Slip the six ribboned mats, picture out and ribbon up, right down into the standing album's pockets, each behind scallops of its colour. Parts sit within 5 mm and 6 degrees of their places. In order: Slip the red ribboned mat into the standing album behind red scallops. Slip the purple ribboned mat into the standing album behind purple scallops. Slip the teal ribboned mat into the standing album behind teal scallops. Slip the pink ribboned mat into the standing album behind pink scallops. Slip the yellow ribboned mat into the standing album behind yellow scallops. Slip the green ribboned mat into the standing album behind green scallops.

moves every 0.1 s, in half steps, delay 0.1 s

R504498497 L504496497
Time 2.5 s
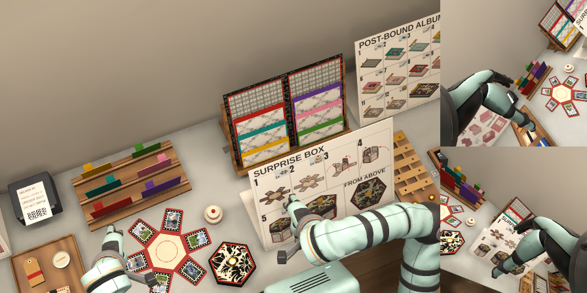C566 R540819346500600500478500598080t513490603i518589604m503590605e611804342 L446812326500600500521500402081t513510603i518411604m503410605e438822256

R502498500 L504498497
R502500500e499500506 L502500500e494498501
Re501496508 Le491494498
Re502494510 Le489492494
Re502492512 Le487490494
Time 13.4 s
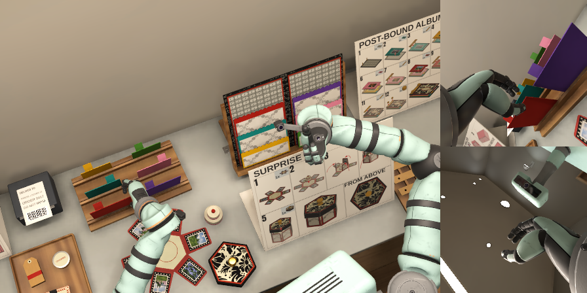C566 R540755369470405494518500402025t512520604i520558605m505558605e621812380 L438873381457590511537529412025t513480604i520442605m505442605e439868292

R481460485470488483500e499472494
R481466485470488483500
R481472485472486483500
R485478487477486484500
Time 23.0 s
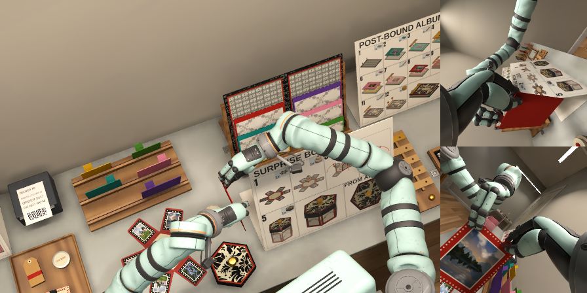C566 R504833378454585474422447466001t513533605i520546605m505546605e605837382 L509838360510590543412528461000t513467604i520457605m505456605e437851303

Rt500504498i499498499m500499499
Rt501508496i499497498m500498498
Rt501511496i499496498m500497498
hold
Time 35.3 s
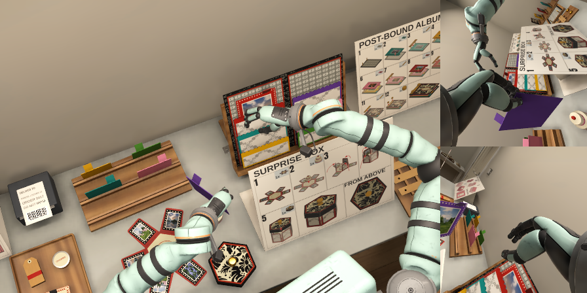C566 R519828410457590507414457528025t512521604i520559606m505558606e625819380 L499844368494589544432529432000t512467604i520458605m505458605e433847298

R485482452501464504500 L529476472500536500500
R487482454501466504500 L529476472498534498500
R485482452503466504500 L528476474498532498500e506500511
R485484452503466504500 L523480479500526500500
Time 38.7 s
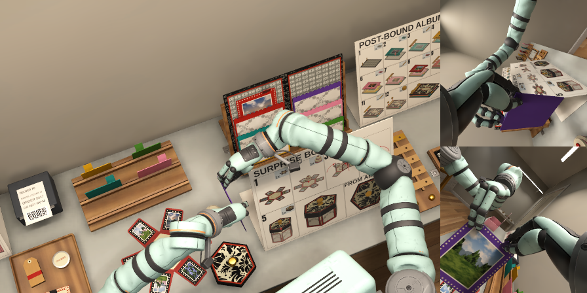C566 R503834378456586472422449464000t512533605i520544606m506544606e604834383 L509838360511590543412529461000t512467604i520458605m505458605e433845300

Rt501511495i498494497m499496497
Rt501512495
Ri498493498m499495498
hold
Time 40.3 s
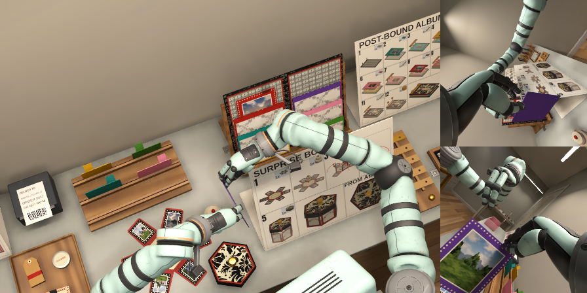C566 R504834378456586472422448464000t512533604i520542606m505543605e605835383 L501827352511589543413530460021t512478604i520445605m505445606e428838292

R498450545500524498500 L417530514495472487500
R481434550500532498500 L423538523493468485500
R471426550501534496500 L426538526493468485500
R477428551501536496500 L428538528493468485500
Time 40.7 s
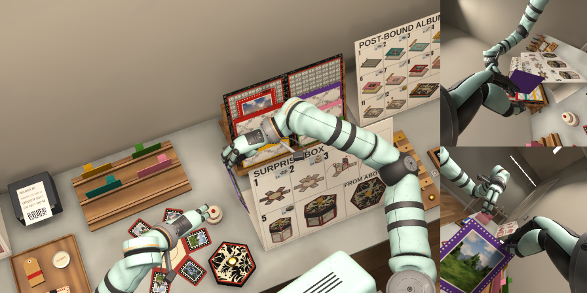C566 R504825388454586480417450477000t512533604i520542606m505543605e606827383 L482833354512590542425536444025t513479604i520442605m505442606e424845277

R491436551502536498500 L428538528495468485500
R512448555502536498500 L430538526495468485500e506538478
R529456558502536498500 L430538526493466485500e507536484
R541466557504536497500 L430538528493466485500e508528486
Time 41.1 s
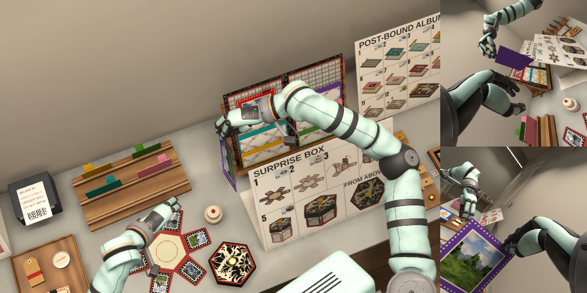C566 R502811402453588494412453503000t512533604i520542606m505543605e605813382 L464843360514590541448542425025t513479604i520442605m505442606e425854269

R549472552504532497500 L430538528495468485500
R542482539502524500500 L430538528495468485500
R532488527500516500500 L428538528493468487500
R529492523500514498500 L426540528493466485500
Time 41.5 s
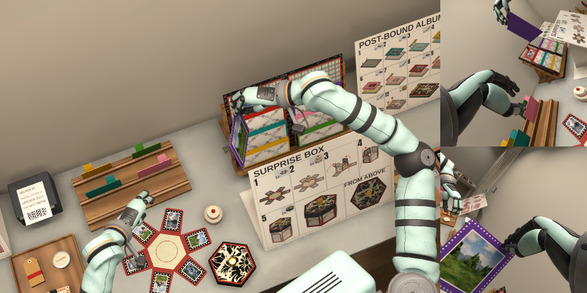C566 R510806412454589504413454519000t512533604i520542606m505543605e611809381 L450850366515590540470543415025t513479604i520442605m505442606e426857267

R533494526502516498500e523488494 L428540526495466485500
R548494538502522498500e529486492 L430540526495468487500
R564494549502528498500e535490491 L430538526495468487500
R574496555502532498500e541492488 L430538526495468485500
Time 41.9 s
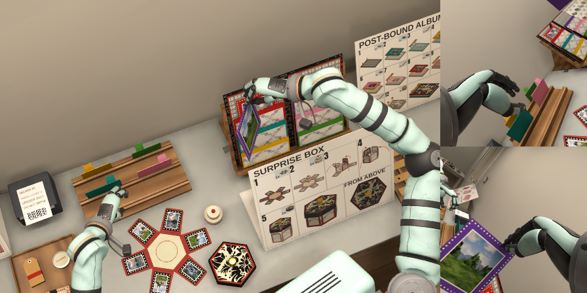C566 R519805421457589512417455533000t512533604i520542606m505543605e619806379 L432860373517590540499540409025t513479604i520442605m505442606e428861269

R576502559501534496500 L428538526493466485500
R576508559501536496500 L428538528493466485500
R576512559501536496500 L430542528493468487500
R576516559501536496500 L436548528495470487500
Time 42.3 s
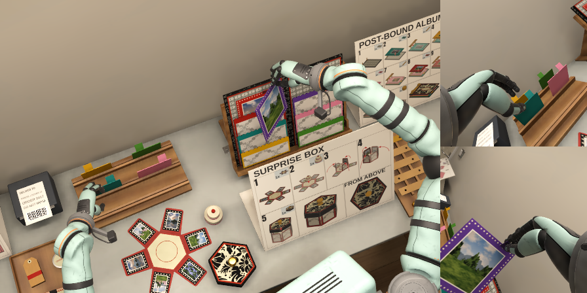C566 R536807435464590523427457554000t512533604i520542606m505543605e628805376 L416868379519590540526534410025t513479604i520442605m505442606e429862274

R574520557502536498500 L447550530496472489500
R576524557502534498500 L468544524497480493500
R576524557501534496500 L489534516
R576524557501536496500 L500518508500496500500
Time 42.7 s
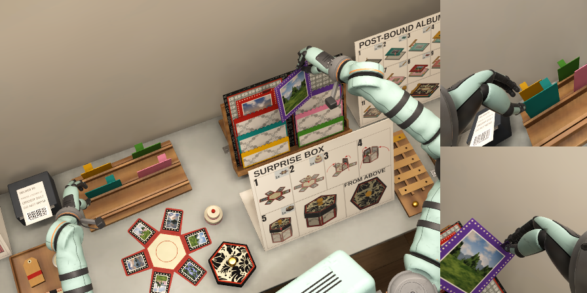C566 R551812447471591531441458569000t512533604i520542606m505543605e633806374 L406877385520589540542529414025t513479604i520442605m505442606e431864280

R574526555501536496500e504502499 L500504500
R562530557501532496500e491504506
R547530556502526498500 L502498498
R525526546502516498500
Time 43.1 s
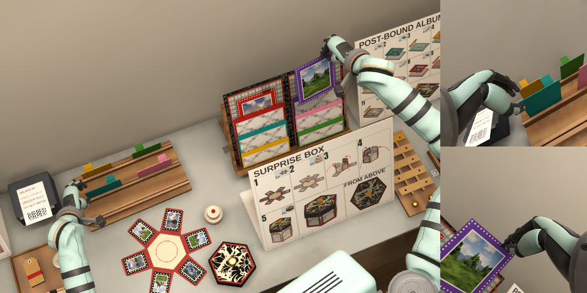C566 R568819462484591538461459583000t512533604i520542606m505543605e634808375 L406880386519589540544529415025t513479604i520442605m505442606e432865281

R506520531502508498500
R499510515
hold
hold
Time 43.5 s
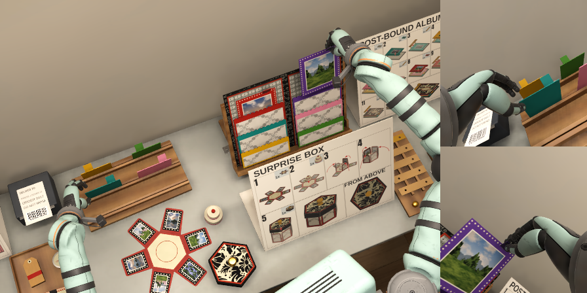C566 R570823469487591539466459585000t512533604i520542606m505543605e631809376 L406880386519590540544529415025t513479604i520442605m505442606e432865281

hold
hold
hold
R500496498
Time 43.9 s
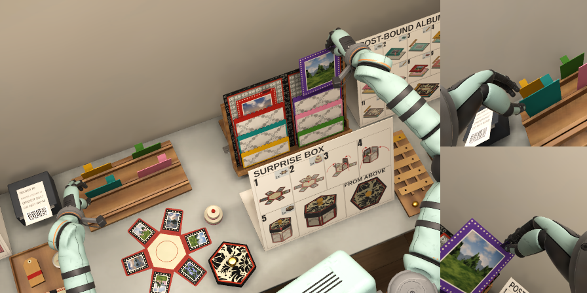C566 R570823468487591539466459584000t512533604i520542606m505543605e631809376 L406880386519589540544529415025t513479604i520442605m505442606e432865281

R499496496
hold
hold
hold
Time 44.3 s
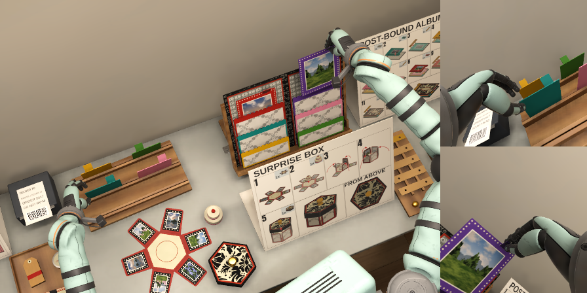C566 R570823468487591539466459584000t512533604i520542606m505543605e631809376 L406880386519589540544529415025t513479604i520442605m505442606e432865281

R495502505502500500500
R490510512506502497500
R490512514
R494510511500500498500
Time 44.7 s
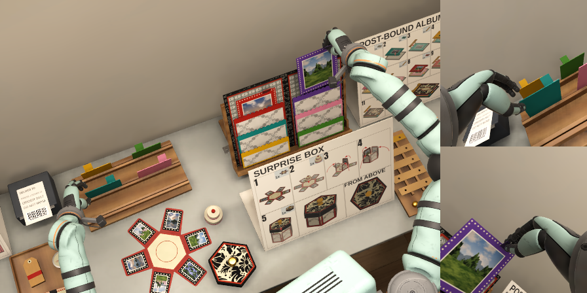C566 R568825471489590541466458584000t512533604i520542606m505543605e629810377 L406880386519590540544529415025t513479604i520442605m505442606e432865281

R499510504500500500500
R502510498502500502500
R503510493
R503510493
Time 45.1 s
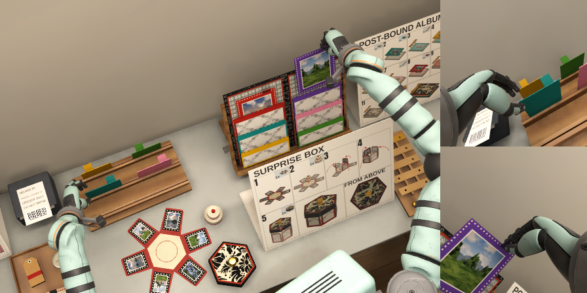C566 R568828472488590541466457584000t512533604i520542606m505543605e628811378 L406880386519589540544529415025t513479604i520442605m505442606e432865281

R497508493500500498500
R490504492498500498500
R493500493
hold
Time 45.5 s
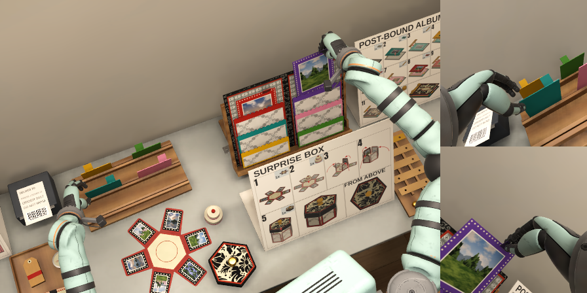C566 R567830471489591541465458584000t512533604i520542606m505543605e628812378 L406880386519589540544529415025t513479604i520442605m505442606e432865281

R501496496m500495497
hold
hold
R500500500496498501500
R501506504494498501500
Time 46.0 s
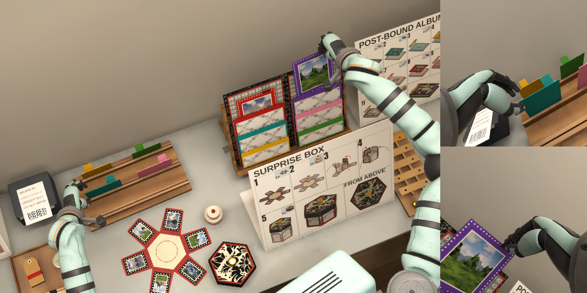C566 R566830471489591540465459584000t512533604i520542606m505543605e628812378 L406880386519589540544529415025t513479604i520442605m505442606e432865281

R509512502493500503500
R515520501491504506500
R517534495493504505500
R518544488495504505500
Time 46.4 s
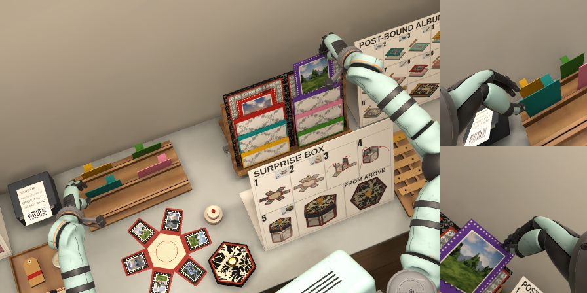C566 R568834471487593534467463587000t512533604i520542606m505543605e627813378 L406880386519589540544529415025t513479604i520442605m505442606e432865281

R517550483494502503500
R513548481
R509536484e512510498
R506524487498500500500e504500499
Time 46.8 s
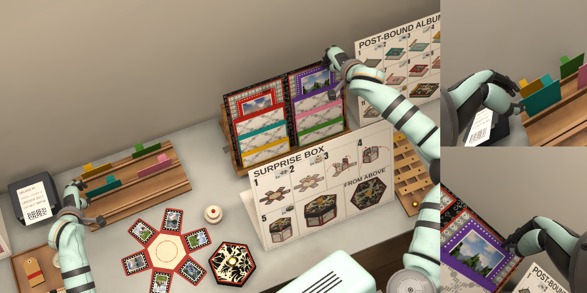C566 R571846468485594532469465588000t512533604i520542606m505543605e632817377 L406880386519589540544529415025t513479604i520442605m505442606e432865281

R502510491e502502498
hold
hold
hold
L501508506t500494500i500505500m500506499
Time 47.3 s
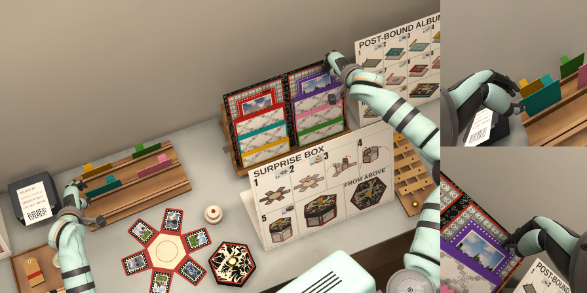C566 R571848467485594531469466589000t512533604i520542606m505543605e634817376 L406880386519589540544529415025t513479604i520442605m505442606e432865281

L502520512
L503524514i500505500m500506500
L505524513t500496500i500506500m500505500
L506522511t500496500i500505500m500505500
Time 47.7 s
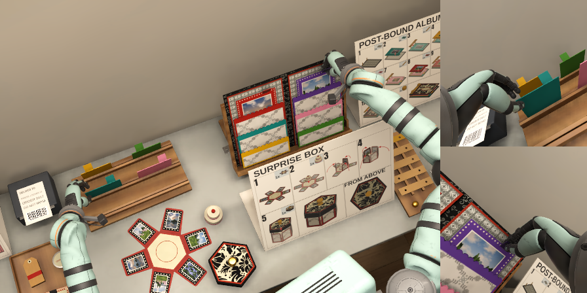C566 R571848467485594531469466589000t512533604i520542606m505543605e634817376 L406884388519589540544529415015t513474604i520446605m505448605e434866283

L505516507t500496500i500506500m500505500
L504508501t500496500i500506500m500505500
Lt500495500i500506500m500505500
L500496498t500495500i500506500m500505500
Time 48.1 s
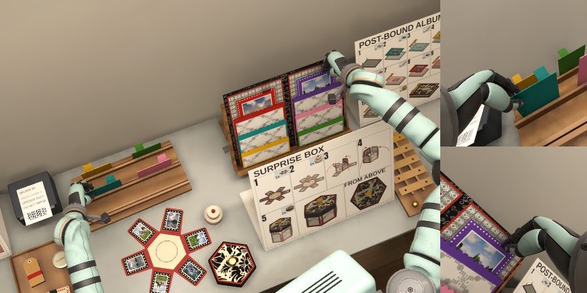C566 R571848467485594531469466589000t512533604i520542606m505543605e634817376 L407889390519589540544529415004t513470605i520453606m505454605e435867285

Lt500495500
Lt500497499i499503499m500502499
Lt501492496i498503498m499503497
Lt501488495i498504498m499504497
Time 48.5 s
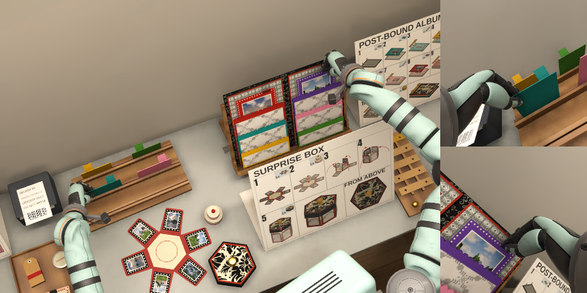C566 R572848467485594531469466589000t512533604i520542606m505543605e634817376 L407889391519589540544529415000t513468605i521457606m506457606e435867285

Li499503498
hold
hold
R501498496t501506499i499497499m500497499 L503476493
Rt499500500i500499500m500499500 L506454491
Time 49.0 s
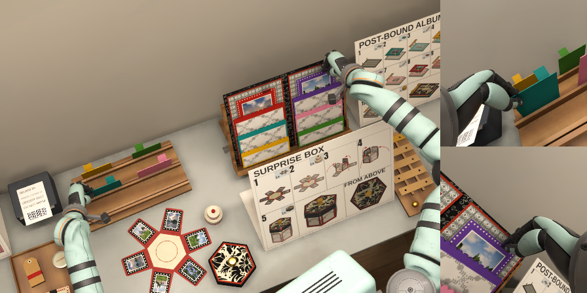C566 R571848467485594531469466589000t512533604i520542606m505543605e634817376 L407888390519590540544529415000t512468605i520459605m505458605e435867285

R503496493t500499500i500501500m500501500 L510440488500502500500
R503494493t500499499i500502500m500502499 L516434487500506500500
R504482491t500498499i500503500m500503499 L536438487500516500500
R503468485t500497500i501507502m500503500 L557446487500526500500
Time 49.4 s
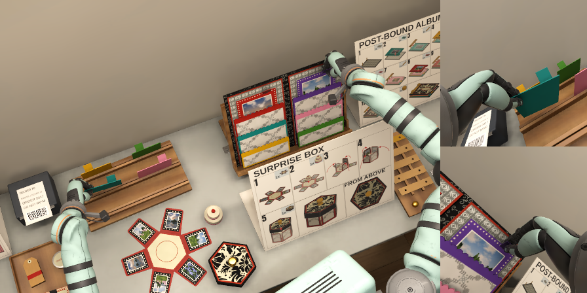C566 R572847467485594531469466589001t512531604i520543606m506545605e635817376 L411874388521590539539529413000t512468604i519459605m505457605e432863283

R496456470500492500500t501491500i500514500m500508500 L567456489500532500500e499494506
R487452454502484502500t501489500i500518499m500512500 L571464490500536500500
R477464441502474502500t501492500i500513499m500510500 L574468492500538500500
R467476433501468504500i500505499 L574468492500538498500
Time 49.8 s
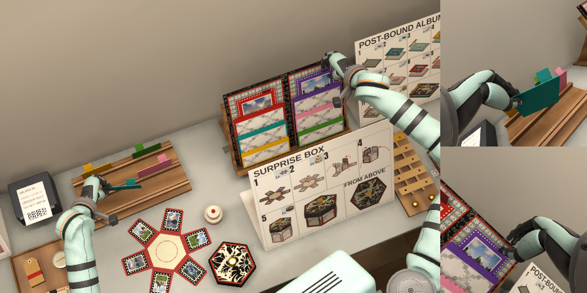C566 R570839459482593531462464585020t513522604i520556606m506554605e638814374 L425867386528590533519529406000t512468604i519459605m505457605e431862283

R462482430501466504500t500499500 L572470494500536498500
R460484430501464504500 L574468494500536498500
R460484430501464504500 L574468492500538498500i500501499
R462482428501464504500 L574468492500538500500
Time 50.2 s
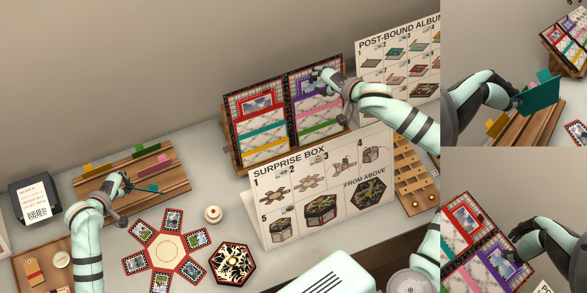C566 R561836444473592527442462572025t513520604i520559605m506558605e644813370 L441861385537590524493529404000t512468604i519459605m505457605e431859286

R460482428501464504500 L574468492500536500500
R460482430501464504500 L574468494500536498500
R460482430501464504500 L572468494500538498500
R460482430501464504500 L572468492500536498500
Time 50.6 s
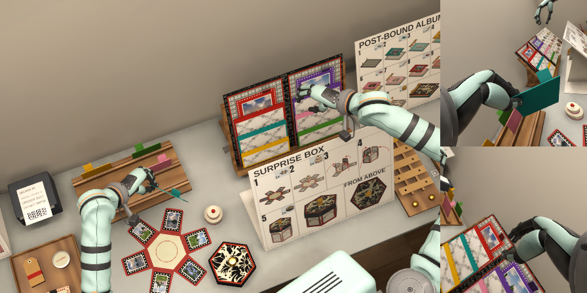C566 R552832429465591520426460554025t513520604i520559605m506558605e646813369 L457855383542590513467528410000t512468604i520459605m505457605e433856292

R460482430501464506500 L574468492500536500500
R460482428501464506500e489502508 L574468494500536500500t502487495
R460482430501464504500e484504511 L574468494500536498500
R458482431501464504500 L574468492500536498500
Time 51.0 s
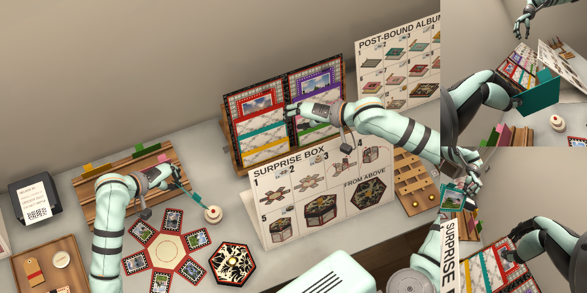C566 R542828412457590509415456529025t513520604i520559605m506558605e645813370 L475847381544590499441528425000t512468604i520459605m505457605e437851302

R458484431501464504500 L572470492500536500500
R458484431501464504500 L572468492500536500500
R460482428501466504500 L572468492500534498500e536482550
R460482428503466504500 L566470494500532498500e540484547
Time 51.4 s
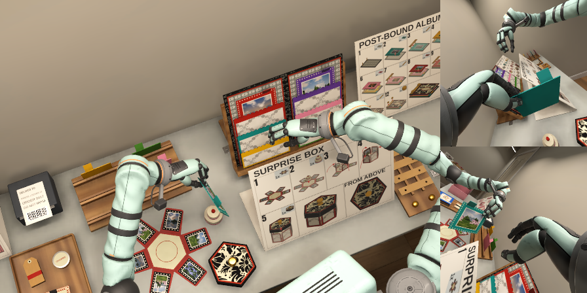C566 R534825398454589500411454508025t513520604i520559605m506558605e641815373 L489842380542590489424528441000t512468604i520459605m505457605e441847310

R458482431503464504500 L552476494500524500500
R458482431501464504500 L535484493502516500500
R458482429501466504500 L515492495
R456484431501466504500 L503494495
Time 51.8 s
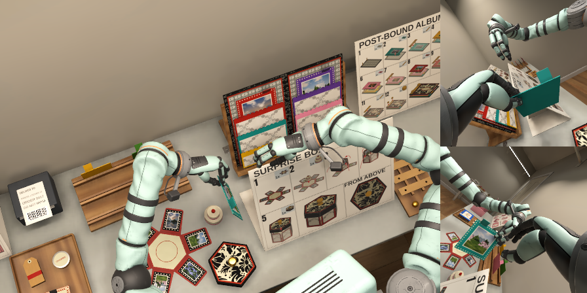C566 R525822383454588489414452484025t513520604i520559605m506558605e633818377 L500838379540590482416529454000t512467604i520459605m505457605e448844317

R455492433501468504500e443510519 L499496496500500500500
R455504435501470504500
R467512453500480502500
R479516475500492502500
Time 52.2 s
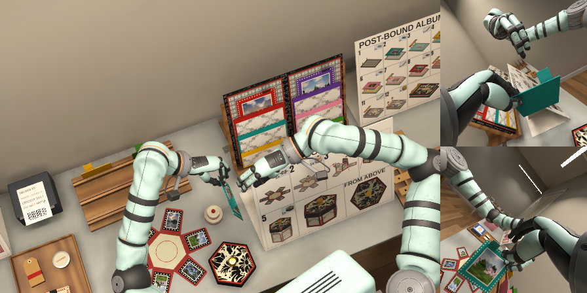C566 R515822369455587479421451464025t513520604i520559605m506558605e621820381 L499838379540590482416529454000t512467604i520459605m505457605e448844318

R491510487
R499502494
hold
hold
hold
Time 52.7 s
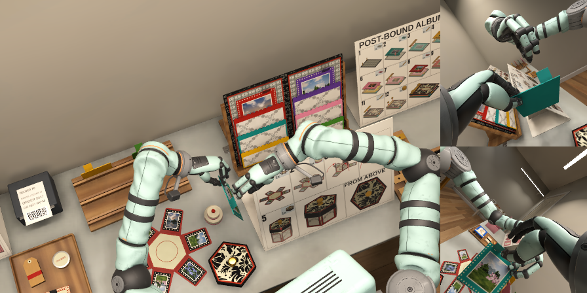C566 R513824367455587478422450463025t513520604i520559605m506558605e618822382 L500838379540590482416529454000t512467604i520459605m505457605e448844318

hold
R492504491505502495500t500505500i500496500m500496500
R483512487511506492500
R478516482513510491500i500495500m500496500
R476520482513510491500t500504500i500495500m500495500
